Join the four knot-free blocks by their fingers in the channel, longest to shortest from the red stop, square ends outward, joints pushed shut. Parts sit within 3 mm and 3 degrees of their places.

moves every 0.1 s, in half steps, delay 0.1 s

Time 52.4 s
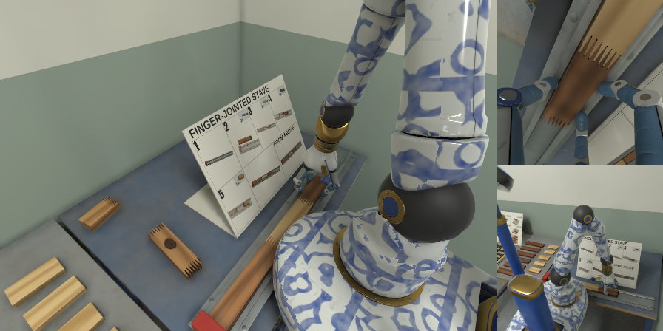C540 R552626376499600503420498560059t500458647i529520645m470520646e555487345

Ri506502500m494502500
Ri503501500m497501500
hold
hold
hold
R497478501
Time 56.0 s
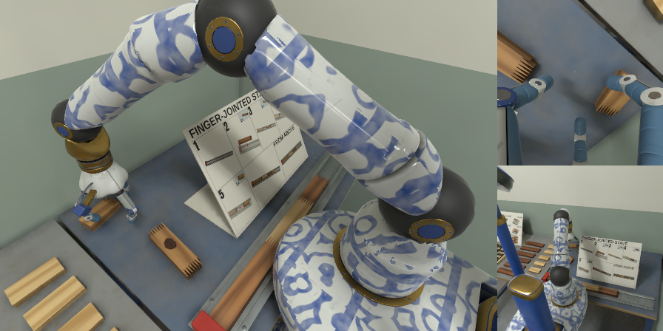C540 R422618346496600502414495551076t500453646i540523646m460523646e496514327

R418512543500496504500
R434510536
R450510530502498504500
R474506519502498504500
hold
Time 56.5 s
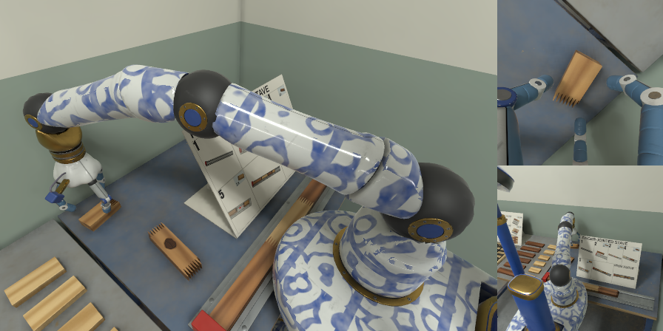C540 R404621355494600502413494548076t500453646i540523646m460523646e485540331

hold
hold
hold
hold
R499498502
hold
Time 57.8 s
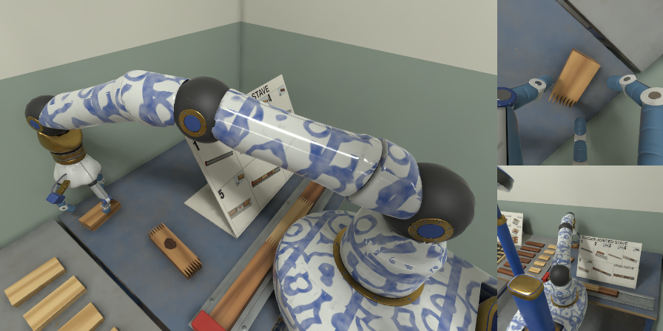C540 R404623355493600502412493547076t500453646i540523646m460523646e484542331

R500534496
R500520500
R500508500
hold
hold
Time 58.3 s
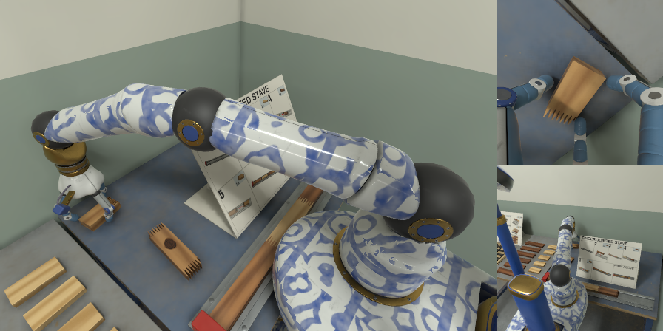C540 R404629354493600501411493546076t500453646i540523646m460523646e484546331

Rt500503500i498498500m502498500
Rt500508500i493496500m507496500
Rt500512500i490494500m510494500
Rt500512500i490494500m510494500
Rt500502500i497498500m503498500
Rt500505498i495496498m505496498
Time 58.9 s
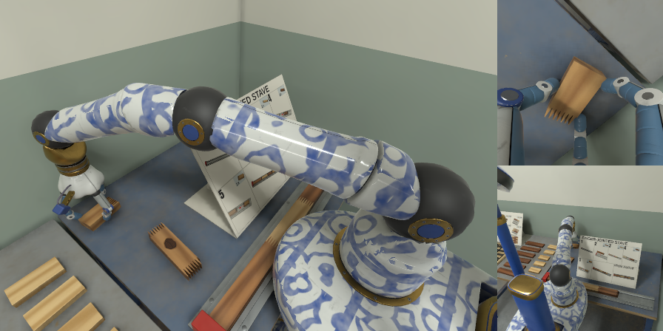C540 R404629354493600501411493546058t500463647i532519646m468519647e484546331

Rt500507498i493495498m507495498
Rm507495498
Rt500510498i494494498m506494498
Ri496494499
Ri497494499m503494499
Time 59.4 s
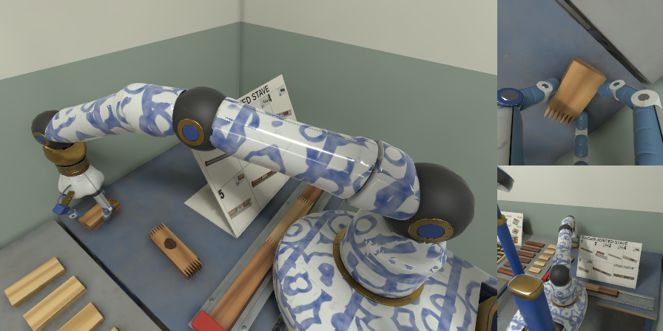C540 R404629354493600501411493546051t500463646i526518645m474518645e484546331

R500496500t500509498
R500484500
R503470502499502502500i498493499m502493499
R523456517499514502500
R543446530498528499500
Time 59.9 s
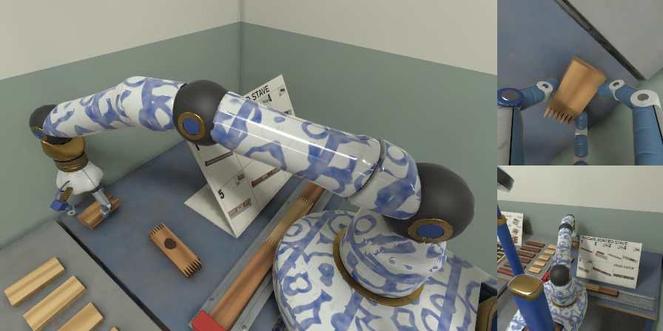C540 R404625354492600501412493547051t500463647i526517646m474517646e484543331

R555440537497536498500
R558438539497538498500
R558438539498538499500i499493499m501493499
R558436539498538499500
R558436539497538498500
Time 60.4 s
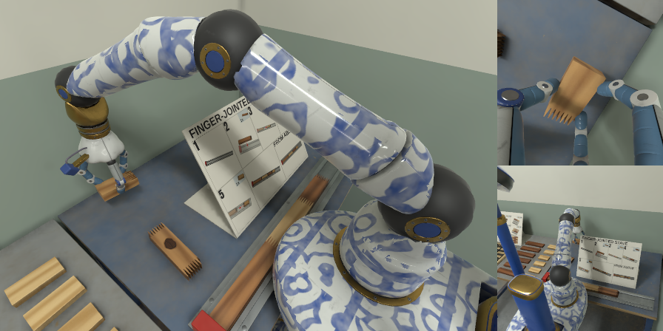C540 R419609364493600502433494574051t500462647i526517646m473517646e493522334

R559436542497538498500
R559434542497538498500
R559434542497538498500i500493499m500493499
R559434542498538499500
R560434543498538499500
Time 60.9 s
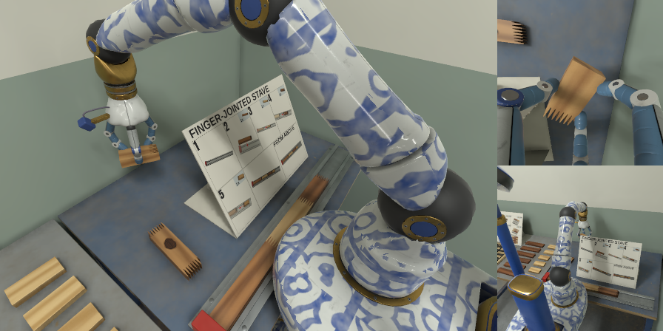C540 R434592375494600501462497593051t500462647i527517646m473517646e505508335

R560432540497538498500i495496498m506496498
R561432542497538498500
R563434543498538499500
R564438541498538499500
R566440538497538498500i498494499m502494499
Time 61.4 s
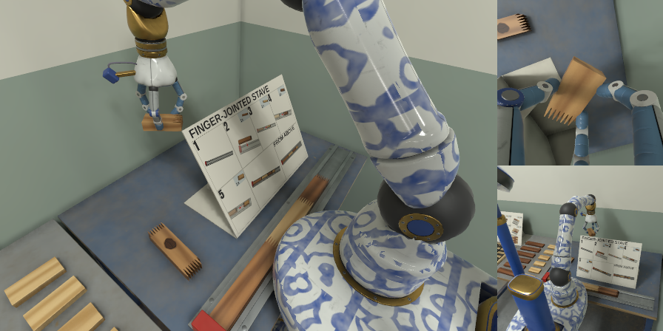C540 R451574386494600501497498600049t500462647i524517645m476518645e516498335

R570444535497538498500
R574450533498538499500
R578454531498538499500m501493499
R580460527498538499500
R584466525497538498500
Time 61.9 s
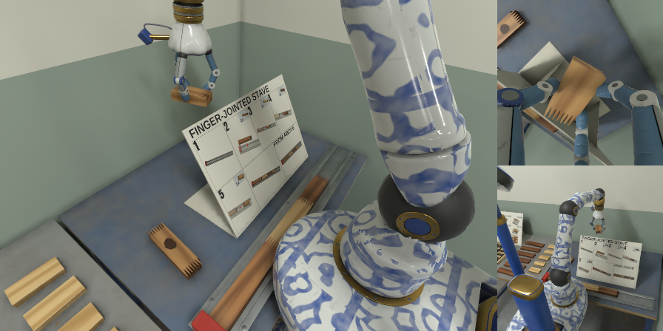C540 R470561395494600501532501595049t500462647i524517645m475517645e526491334

R589472521497538498500
R590478519498538499500
R594484517498538499500
R595490515499538497500
R595500515499538497500i500494500m501493499
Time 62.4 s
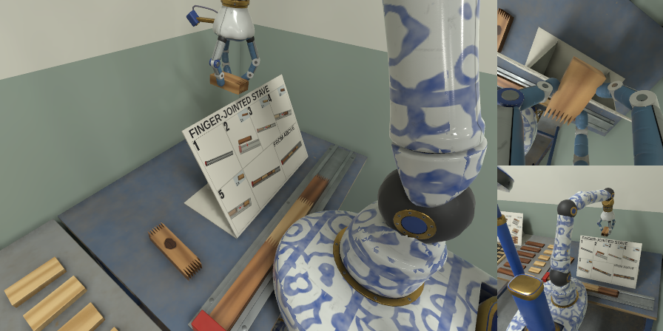C540 R494555401495600501563503578049t500462647i524517645m475517645e537485330

R593508514498536499500
R592518511497538498500
R590528512497538498500
R588542511498538499500
R586554510498538499500
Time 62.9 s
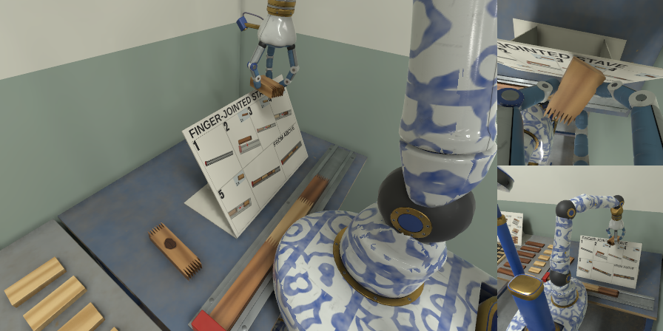C540 R519560404496600501586503551049t500462647i524517646m475517645e546482328

R579564506498538499500
R573570501498538499500
R570572497499538497500
R567570495501538498500i500493499m500492499
R564570493500538500500
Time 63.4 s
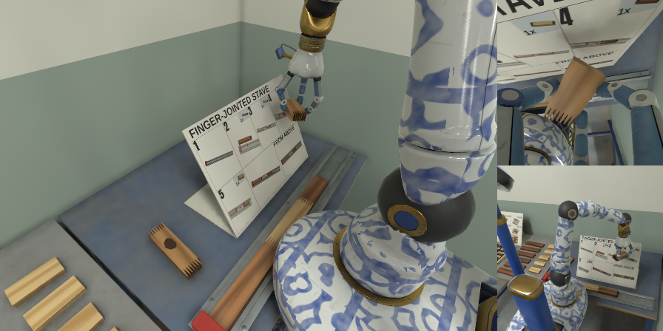C540 R539578405496600500598503518049t500462647i524517646m475517645e548482330

R560568491498536499500
R560570491498538499500
R560570491501538498500i497496498m504496498
R559570490501538498500
R558570487498538499500
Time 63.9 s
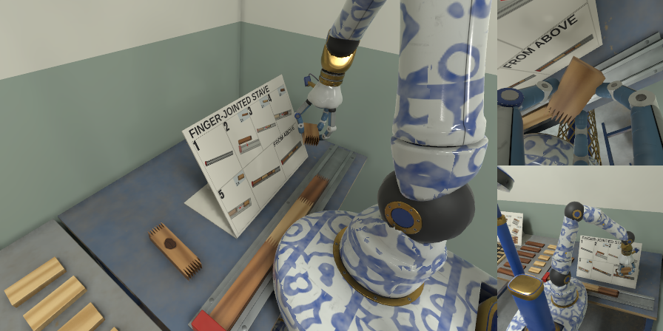C540 R556597403497600501598503483049t500462647i524517645m475517645e547484337

R555568488498538499500
R556568486500538500500
R554566487501536498500
R551562487501534498500
R540550490500528500500i498494499m502494499
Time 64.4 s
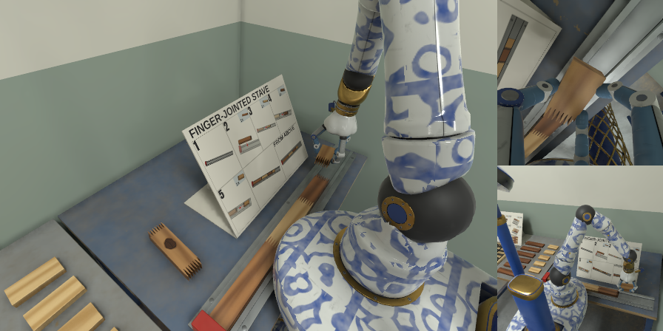C540 R570616399498600501587502450048t500462647i524517645m476517645e548491350

R530538493500520500500
R517520496500510500500
hold
hold
R498498499
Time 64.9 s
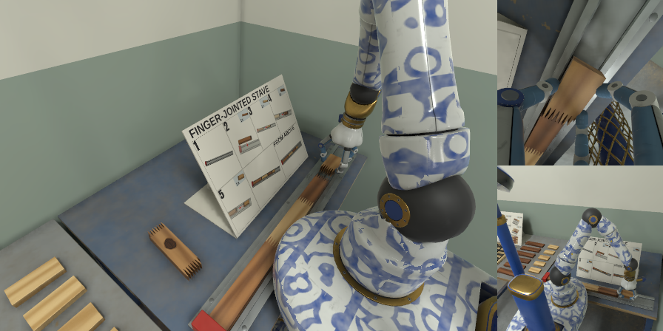C540 R576622398497600501580503440048t500462647i524517645m476517645e550495356

hold
hold
R497506498498500492500
R494512498497500486500
R492514497498500489500
R495512497499500494500
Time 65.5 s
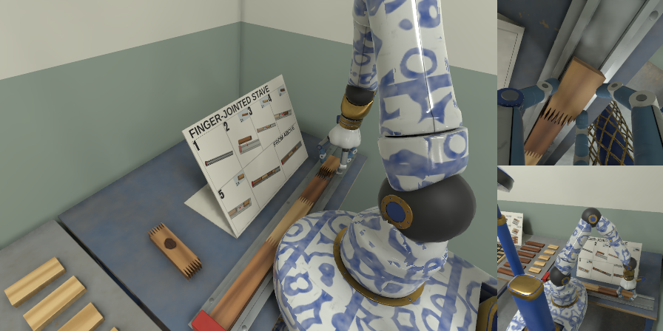C540 R575624398502600500580498440048t500462647i524517645m476517645e547496357

R493508488i499494499m501494499
R486504481
R481500478
R484500480
R491500487
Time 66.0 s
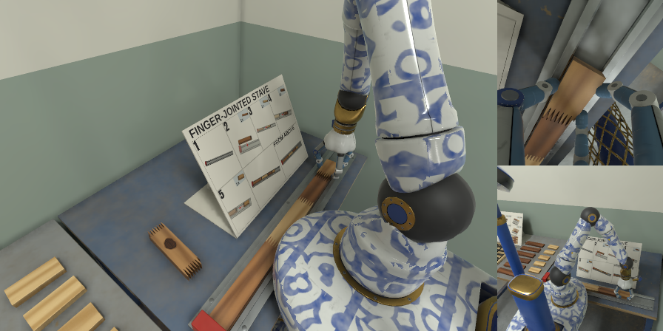C540 R572626394505600499580496440048t500462647i524517645m476517645e544496356

hold
hold
hold
Rt500505499i499497500m500497500
Rt500499500i499500500m501500500
Ri501500500m499500500
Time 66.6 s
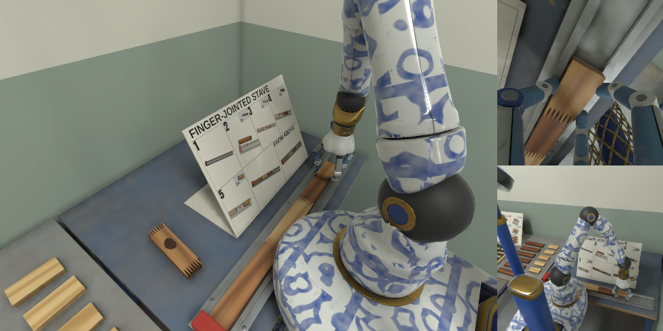C540 R571626393505600499580496440049t500462647i524517645m476517645e544496355

Rt500499500i502501500m498501500
Rt500498500i503501500m497501500
Rt500498500i503501500m497501500
Rt500492500i511505501m489505501
Ri512505501m488505501
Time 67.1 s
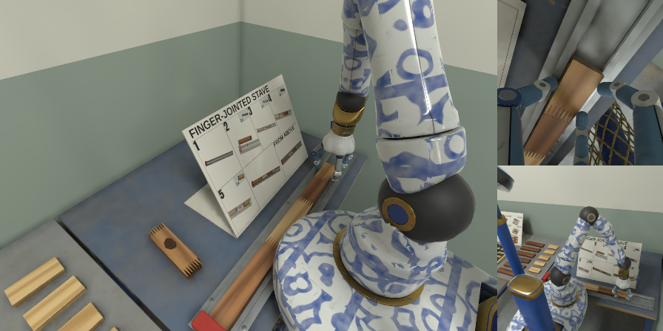C540 R571626393505600499580496440055t500458647i527519645m473519645e544496355

Rt500496500i511504501m489504501
hold
Rm497501500
Rt500501500i502500500m498500500
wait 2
R503480507
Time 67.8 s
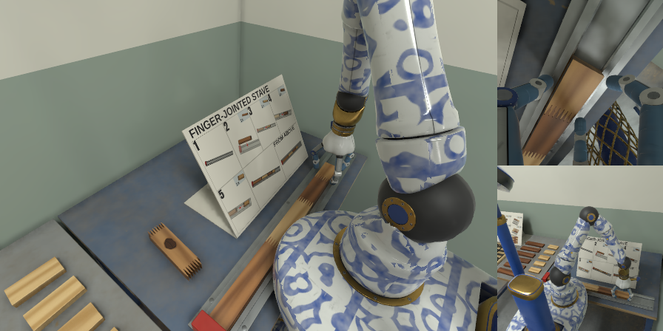C540 R571626393505600499580496440076t500453647i540523647m460523646e544496355

R505462518
R516470546501500503500
R526490574500500504500
R532500587500500504500
R532502587502500504500
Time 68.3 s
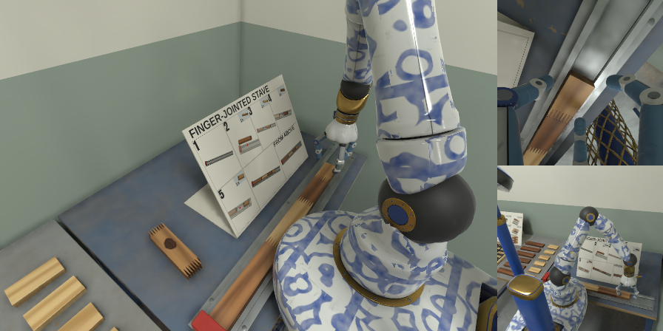C540 R574620402503600499580497440076t500453647i540523647m460523646e545497356

R526508571502500504500
R519516552502500504500
R509526527
R503532507
R494526494
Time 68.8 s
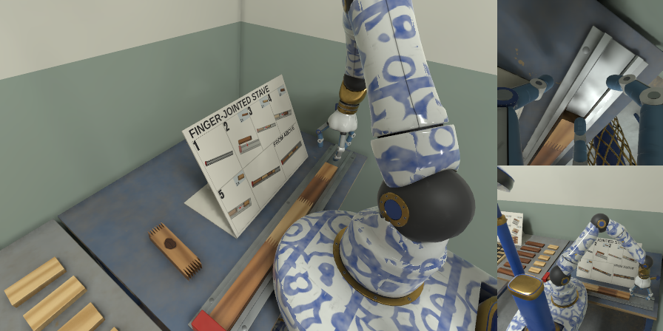C540 R580624418500600499580500440076t500453647i540523647m460523646e549506367

R488514485
R486502481
R486500481
R491500487
hold
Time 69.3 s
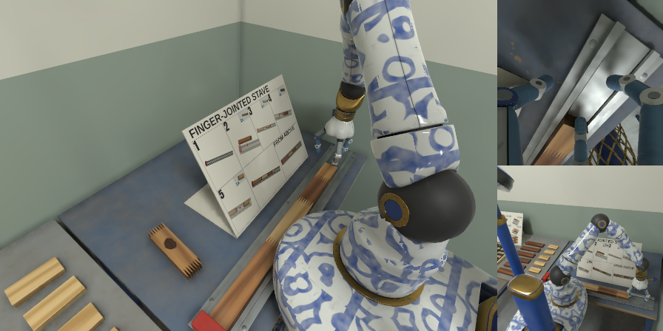C540 R578627415500600500580500440074t500453647i540523647m464523646e548506367

Rm492501501
Rm491501501
R500498500m490501501
R505482508m488501501
R512462515m488502501
R511438512m495501501
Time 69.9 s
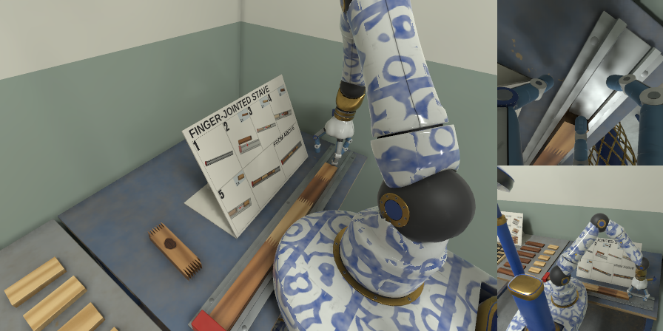C540 R578626415500600500580500440076t500453647i540523647m460523647e548505367

R504426505m502500500
R499428502m505499500
R500440500
R502466501
hold
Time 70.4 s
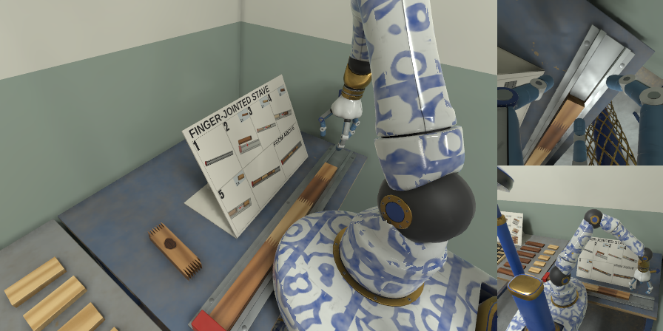C540 R579609417500600501580500440077t500454647i540523647m458523647e547498359

R500500500
hold
hold
hold
hold
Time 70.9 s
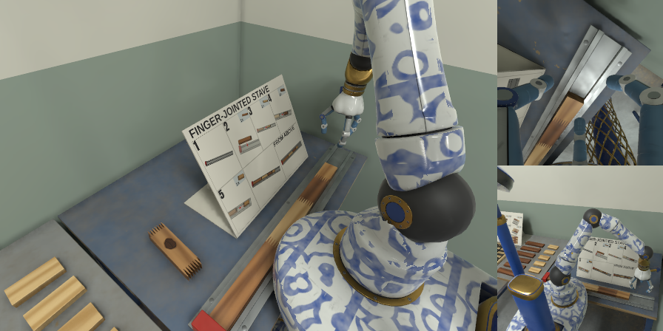C540 R579607417500600500580500440077t500454647i540523647m459523647e547497358

hold
hold
hold
hold
hold
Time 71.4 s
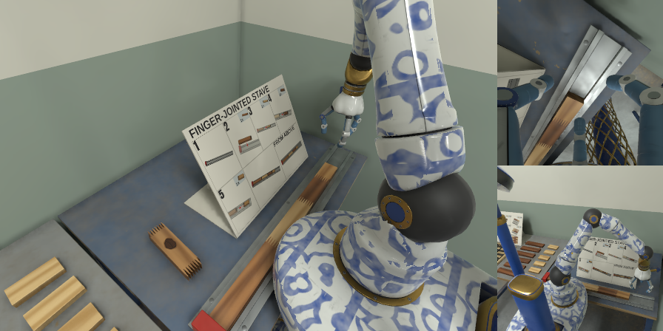C540 R579607417500600500580500440077t500454647i540523647m459523647e547497358

done
